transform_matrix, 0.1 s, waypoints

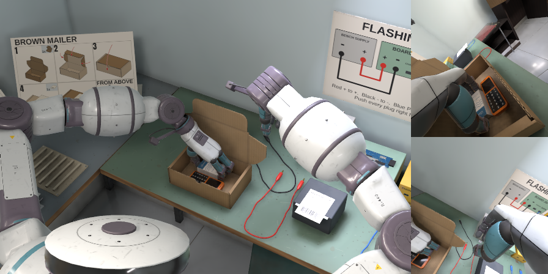R 793 33 291, -1 10 -99, 100 6 -1, 20, tips 21 38 153, 30 78 154, 6 78 154. L 776 228 25, 22 0 -98, -4 100 -1, 69, tips 21 -13 153, 30 -103 155, 6 -103 154. Base. Camera -203 -472 1306, 59 43 -69, 56 -83 -4
right matrix: -0.055 0.998 -0.011 0.793 0.993 0.056 0.103 0.033 0.104 -0.006 -0.995 0.291; gripper: 0.020; thumb: 0.021 0.038 0.153; index: 0.030 0.078 0.154; middle: 0.006 0.078 0.154
left matrix: -0.975 -0.037 0.218 0.776 -0.039 0.999 -0.004 0.228 -0.217 -0.012 -0.976 0.025; gripper: 0.069; thumb: 0.021 -0.013 0.153; index: 0.030 -0.103 0.155; middle: 0.006 -0.103 0.154
base: 0.000 0.000 0.000

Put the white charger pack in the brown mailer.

right matrix: -0.055 0.998 -0.011 0.794 0.994 0.056 0.098 0.033 0.099 -0.005 -0.995 0.290; thumb: 0.022 0.038 0.153
left matrix: -0.974 -0.051 0.221 0.777 -0.054 0.999 -0.005 0.229 -0.220 -0.016 -0.975 0.024; gripper: 0.055; thumb: 0.023 -0.032 0.151; index: 0.030 -0.091 0.154; middle: 0.006 -0.096 0.154
